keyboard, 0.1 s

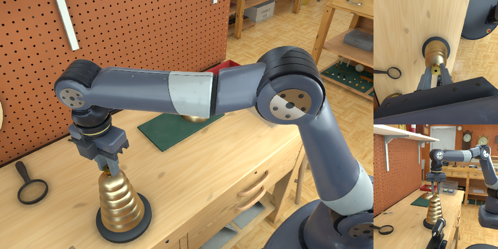R -188 496 407, 0 100 1, 89 1 -46, 23. Base. Camera 715, -2 67 74, 100 2 0

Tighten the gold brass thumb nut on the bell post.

> e12 x8
